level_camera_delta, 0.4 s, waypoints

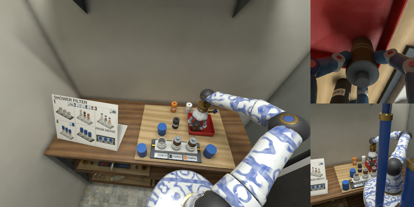R 262 730 497, -1 100 0, -37 -1 -93, 34, tips 0 -25 146, 22 13 146, -20 12 146. Base. Head 5 47. Camera 820, 0 73 68, 100 0 0

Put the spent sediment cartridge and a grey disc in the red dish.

R500506499499500499502t500499500i501501500m498501500 B500500500
